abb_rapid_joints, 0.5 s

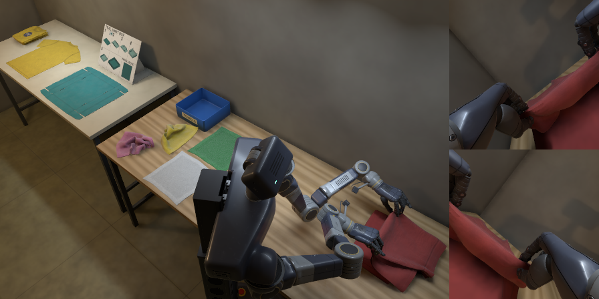R joints -31 78 -111 62 26 -104 121, 499 144 911, 54 -20 -82, 78 -25 57, 5, tips 12 28 123, 21 48 125, 8 48 126, -13 47 122, -28 87 110. L joints 30 33 10 70 64 -81 -75, 594 329 910, 47 -33 -82, -65 50 -57, 3, tips 18 -30 124, 20 -49 125, 2 -48 126, -12 -47 122, -27 -88 110. Torso joints 577. Base. Camera 147 -784 2305, -18 70 -69, 98 19 -6
T_ROB_R: MoveAbsJ [-31.3,77.6,-111.0,62.3,25.7,-104.1,120.9], vmax, fine, tool0;
T_ROB_R: g_MoveTo 4.7;
T_ROB_R: Set_thumb [12.4,28.3,123.1];
T_ROB_R: Set_index [20.6,47.5,124.7];
T_ROB_R: Set_middle [8.2,48.5,126.3];
T_ROB_R: Set_ring [-12.6,47.3,121.8];
T_ROB_R: Set_little [-27.7,87.3,109.8];
T_ROB_L: MoveAbsJ [29.9,32.6,9.8,70.3,63.5,-80.6,-74.7], vmax, fine, tool0;
T_ROB_L: g_MoveTo 3.1;
T_ROB_L: Set_thumb [18.5,-30.0,123.7];
T_ROB_L: Set_index [20.2,-48.6,124.9];
T_ROB_L: Set_middle [2.0,-47.6,126.1];
T_ROB_L: Set_ring [-12.2,-47.0,121.6];
T_ROB_L: Set_little [-27.3,-87.7,109.7];
Set_torso [577.4];
Set_base [0.0,0.0,0.0];

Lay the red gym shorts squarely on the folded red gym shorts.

T_ROB_R: MoveAbsJ [-35.7,75.1,-112.3,59.5,26.2,-104.9,123.7], vmax, fine, tool0;
T_ROB_R: g_MoveTo 0.0;
T_ROB_R: Set_thumb [18.3,55.7,113.1];
T_ROB_R: Set_index [18.9,30.8,116.1];
T_ROB_R: Set_middle [5.3,38.2,120.4];
T_ROB_R: Set_ring [-12.6,47.7,121.6];
T_ROB_R: Set_little [-27.2,88.4,109.2];
T_ROB_L: MoveAbsJ [32.3,29.4,11.1,70.7,65.2,-82.6,-78.9], vmax, fine, tool0;
T_ROB_L: g_MoveTo 0.0;
T_ROB_L: Set_thumb [18.4,-57.9,112.7];
T_ROB_L: Set_index [19.2,-31.4,116.2];
T_ROB_L: Set_middle [4.7,-38.5,120.2];
T_ROB_L: Set_ring [-12.2,-47.4,121.8];
T_ROB_L: Set_little [-27.1,-89.0,109.6];
Set_torso [576.0];
Set_base [-0.2,0.0,0.0];
